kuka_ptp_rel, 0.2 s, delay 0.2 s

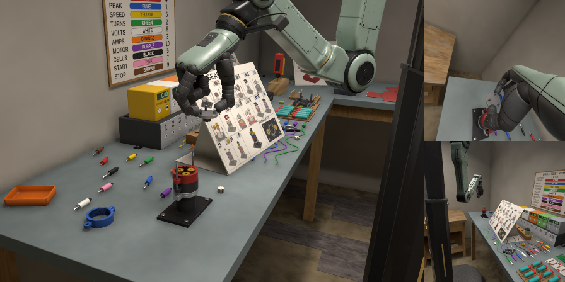R joints -36 -1 128 3 -90 -3, 418 288 250, -1 0 -100, 75 66 0, 20, tips 22 28 130, 23 81 131, 8 54 76, -14 52 67. Torso joints 819. Base. Camera 304 975 443, 14 -93 -34, -99 -15 1

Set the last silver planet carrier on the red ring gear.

PTP_REL {A1 -0.33, A2 -1.09, A3 -2.46, A4 -4.39, A5 3.06, A6 6.90}
GRIP(5.3)
